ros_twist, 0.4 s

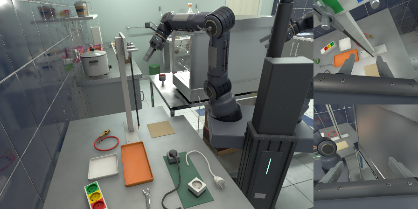R 295 -67 439, 9 87 -49, 100 -6 7, 110. L 89 570 413, -34 54 -77, 93 10 -34, 52. Base. Camera -882 341 650, 87 17 -46, 16 -99 -6

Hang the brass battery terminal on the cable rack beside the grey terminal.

right_twist: {linear: {x: 0.001, y: 0.000, z: 0.000}, angular: {x: 0.00, y: 0.00, z: 0.00}}
right_gripper: {position: 0.110}
left_twist: {linear: {x: 0.062, y: 0.055, z: -0.124}, angular: {x: -0.43, y: 0.40, z: -0.39}}
left_gripper: {position: 0.049}
cmd_vel: {linear: {x: 0.000, y: 0.000}, angular: {z: 0.000}}
